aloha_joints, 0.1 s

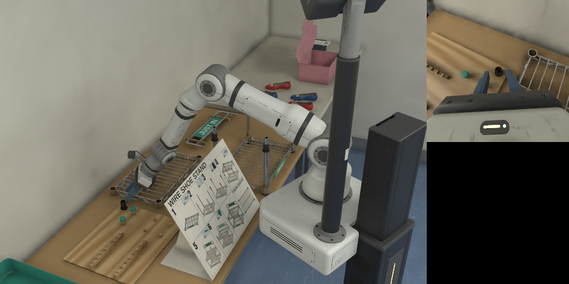R joints -24 63 88 111 21 43, 678 360 75, 38 54 -76, 82 -58 0, 38. Torso joints 592. Base. Camera -720 1080 1196, 67 -54 -51, -65 -76 -3
[-0.424, 1.100, 1.537, 1.943, 0.365, 0.754, 0.35, 0.592, 0.000, 0.000, 0.000]

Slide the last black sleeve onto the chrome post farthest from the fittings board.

[-0.435, 1.157, 1.465, 1.929, 0.350, 0.788, 0.35, 0.592, 0.000, 0.000, 0.000]
